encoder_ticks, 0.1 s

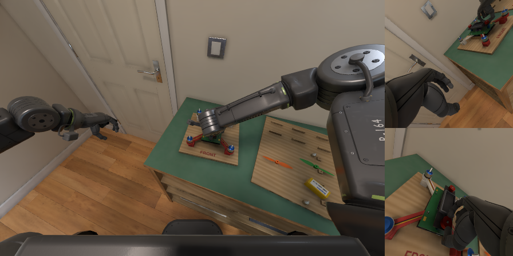R joints 108 21 -127 116 61 -77 132, 482 -90 94, -1 2 -100, 87 -50 -1, 10, tips 10 24 90, 17 55 92, 6 38 53, -8 35 47, -18 35 43. L joints 121 91 -122 126 85 -53 7, 428 317 172, 0 0 -100, -87 50 0, 32, tips 13 -17 104, 20 -62 105, 5 -62 105, -8 -34 55, -18 -32 50. Torso joints 755. Base. Head 0 50. Camera 129 2 561, 64 0 -77, 0 -100 0
3282,2289,609,3370,2744,1171,3546,10,10,24,90,17,55,92,6,38,53,-8,35,47,-18,35,43,3424,3087,664,3483,3013,1446,2123,32,13,-17,104,20,-62,105,5,-62,105,-8,-34,55,-18,-32,50,755,0,0,2048,2049,2616

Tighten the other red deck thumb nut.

3320,2265,560,3374,2747,1220,3546,12,11,22,90,17,56,92,6,38,53,-8,35,47,-18,35,42,3424,3085,664,3483,3012,1447,2125,32,13,-17,104,20,-61,105,5,-62,105,-8,-34,56,-18,-32,49,755,0,0,2048,2049,2616
